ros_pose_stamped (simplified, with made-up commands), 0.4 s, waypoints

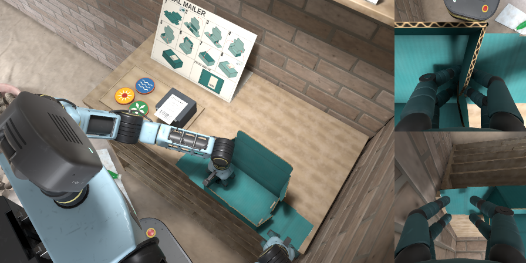R 427 -320 876, 42 8 -90, -19 98 0, 33, tips 19 -25 131, 19 24 131, -19 24 131, -19 -24 131. L 442 -9 815, 1 0 -100, -20 98 -1, 0, tips 18 9 128, 19 -4 128, -19 -6 128, -19 6 128. Base. Camera 117 -311 1989, 28 38 -88, 79 -61 -1
right_pose: {position: {x: 0.4270, y: -0.3202, z: 0.8757}, orientation: {x: -0.093, y: 0.971, z: 0.020, w: 0.218}}
right_gripper: {position: 0.0327}
right_thumb: {thumb_x: 0.0187, thumb_y: -0.0247, thumb_z: 0.1310}
right_index: {index_x: 0.0186, index_y: 0.0242, index_z: 0.1311}
right_middle: {middle_x: -0.0186, middle_y: 0.0244, middle_z: 0.1312}
right_ring: {ring_x: -0.0186, ring_y: -0.0244, ring_z: 0.1312}
left_pose: {position: {x: 0.4423, y: -0.0093, z: 0.8147}, orientation: {x: -0.100, y: 0.995, z: -0.003, w: 0.004}}
left_gripper: {position: 0.0000}
left_thumb: {thumb_x: 0.0182, thumb_y: 0.0090, thumb_z: 0.1278}
left_index: {index_x: 0.0186, index_y: -0.0036, index_z: 0.1277}
left_middle: {middle_x: -0.0186, middle_y: -0.0064, middle_z: 0.1281}
left_ring: {ring_x: -0.0186, ring_y: 0.0063, ring_z: 0.1281}
base: {forward: 0.0000, left: 0.0000, turn_left: 0.000}

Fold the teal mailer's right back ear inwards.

right_pose: {position: {x: 0.4331, y: -0.3071, z: 0.8858}, orientation: {x: -0.099, y: 0.982, z: 0.015, w: 0.157}}
right_gripper: {position: 0.0472}
right_thumb: {thumb_x: 0.0187, thumb_y: -0.0327, thumb_z: 0.1311}
right_index: {index_x: 0.0186, index_y: 0.0329, index_z: 0.1312}
right_middle: {middle_x: -0.0186, middle_y: 0.0331, middle_z: 0.1312}
right_ring: {ring_x: -0.0186, ring_y: -0.0332, ring_z: 0.1313}
left_pose: {position: {x: 0.4416, y: -0.0072, z: 0.8046}, orientation: {x: -0.100, y: 0.995, z: -0.002, w: 0.001}}
left_thumb: {thumb_x: 0.0184, thumb_y: -0.0098, thumb_z: 0.1180}
left_index: {index_x: 0.0186, index_y: 0.0234, index_z: 0.1083}
left_middle: {middle_x: -0.0186, middle_y: 0.0235, middle_z: 0.1079}
left_ring: {ring_x: -0.0186, ring_y: -0.0234, ring_z: 0.1078}
